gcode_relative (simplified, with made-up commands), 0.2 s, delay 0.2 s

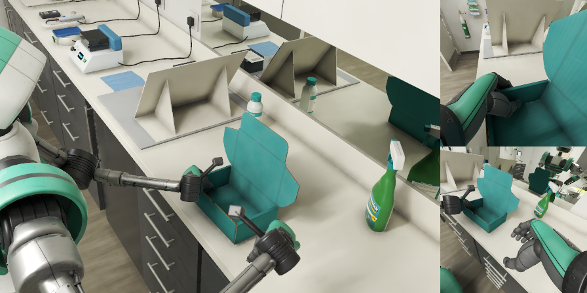R 443 -336 200, -7 42 -91, 93 35 9, 50, tips 15 14 124, 21 79 125, 4 80 125, -13 79 122, -27 81 110. L 564 69 37, 63 8 -77, 1 -99 -10, 4, tips 19 -39 124, 22 -58 125, 4 -57 124, -12 -56 121, -27 -56 109. Base. Camera -33 -843 956, 47 67 -58, 84 -54 5

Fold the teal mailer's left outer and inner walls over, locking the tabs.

T1 G91 G1 X0.0 Y0.0 Z0.0 A0.0 B0.0 C0.0 S50.3
T2 G91 G1 X0.0 Y0.0 Z0.0 A0.0 B0.0 C0.0 S5.5
T2 M100 (thumb) 2.0 7.8 2.5
T2 M100 (index) 0.2 -6.2 2.0
T2 M100 (middle) -0.1 -2.8 0.6
T2 M100 (ring) -0.4 -2.0 0.3
T2 M100 (little) 0.1 -1.6 0.0
